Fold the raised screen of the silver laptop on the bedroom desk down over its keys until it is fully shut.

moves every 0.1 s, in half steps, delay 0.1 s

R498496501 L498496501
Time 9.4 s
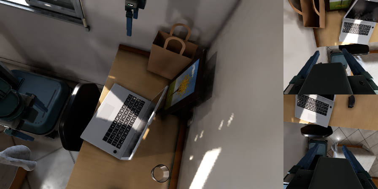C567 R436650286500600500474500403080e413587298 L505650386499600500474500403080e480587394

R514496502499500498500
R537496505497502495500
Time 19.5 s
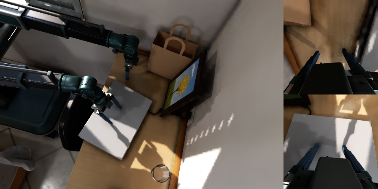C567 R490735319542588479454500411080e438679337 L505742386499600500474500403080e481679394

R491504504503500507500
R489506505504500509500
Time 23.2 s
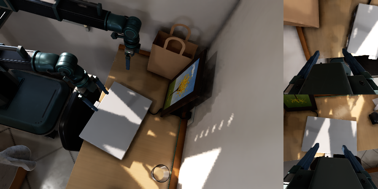C567 R474707327542588479454500411080e422652343 L505714386499600500474500403080e481652394

hold
hold
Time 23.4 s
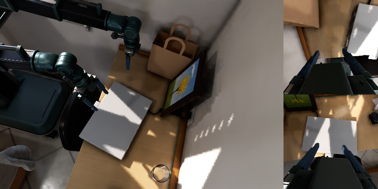C567 R475707327542588479454500411080e423652343 L505715386499600500474500403080e481652394

R498504501e500508500 L498504501e500508500
R498518501e500522500 L498518501e500522500
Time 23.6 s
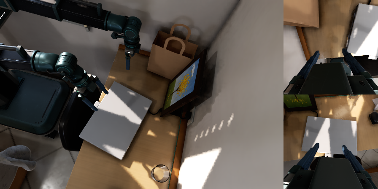C567 R475707327542588479454500411080e423652343 L505715386499600500474500403080e481652394

R498534501e502536499 L498536501e500536500
R498548501e504544498 L497548499e500544500
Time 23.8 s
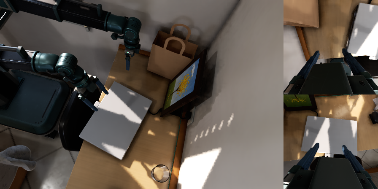C567 R475709327542588479454500411080e423653343 L505716386499600500474500403080e481653394

R498558501e509546496 L497558499e500546500
R497554499e507546497 L497556499e502546499
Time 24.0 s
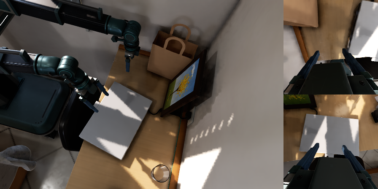C567 R475714327542588479454500411080e423658343 L505721386499600500474500403080e481658394

R497550499e504544498 L498554501e502544499
R498548501e500544500 L498554501e502544499
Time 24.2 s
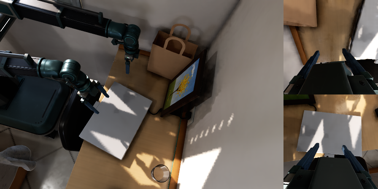C567 R475718327540589479454500411080e423663343 L505725386499600500474500403080e481663394

R498550501e503546501 L498554501e502546499
R498550501e504544500 L500554500e502544499
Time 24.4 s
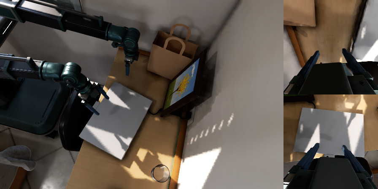C567 R475724327541589479454500411080e423668343 L505731386499600500474500403080e481668394

R498546501e500544500 L500550500e502544499
R500536500e495544503 L498540501e502544499
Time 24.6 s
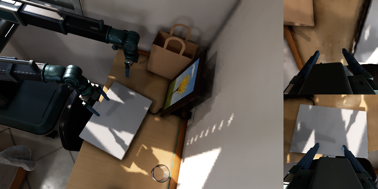C567 R475728327541589479454500411080e423673343 L505735386499600500474500403080e481673394

R498520501e496526502 L498522501e500526500
hold
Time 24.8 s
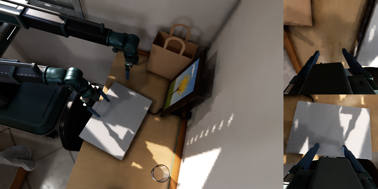C567 R475733327541589479454500411080e423678343 L505740386499600500474500403080e481678394

hold
hold
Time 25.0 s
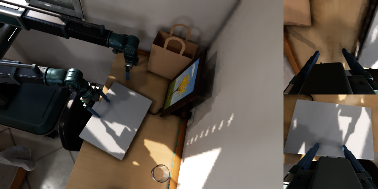C567 R475735327542588479454500411080e422679344 L505742386499600500474500403080e481679394

hold
hold
R499502498503500505500
